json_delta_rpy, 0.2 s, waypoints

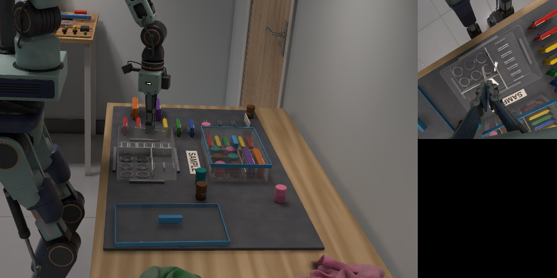R 370 -169 132, 0 0 -100, 25 97 0, 2. Base. Camera 298 -1783 822, 14 90 -41, 99 -12 8

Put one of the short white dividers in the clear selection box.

{"arm": {"position": {"x": -24.4, "y": -37.9, "z": -3.9}, "rotation": {"roll": -0.2, "pitch": 0.2, "yaw": 8.9}, "grip": 0.00}, "base": {"forward": -0.1, "left": -0.2, "turn_left": 0.0}}
